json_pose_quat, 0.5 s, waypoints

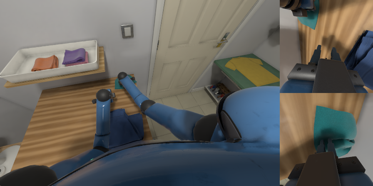R 697 -17 781, 40 0 -92, 90 18 39, 13. L 528 108 874, 50 0 -87, -87 0 -50, 36. Base. Camera 98 -18 1514, 53 -14 -84, -26 -97 0
{"right": {"position": [0.697, -0.017, 0.781], "rotation": [0.156, 0.629, 0.751, 0.130], "gripper": 0.013}, "left": {"position": [0.528, 0.108, 0.874], "rotation": [0.181, -0.685, 0.682, -0.184], "gripper": 0.036}, "base": [0.000, 0.000, 0.000]}

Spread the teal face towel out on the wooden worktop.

{"right": {"position": [0.635, -0.018, 0.778], "rotation": [0.155, 0.629, 0.751, 0.127], "gripper": 0.014}}
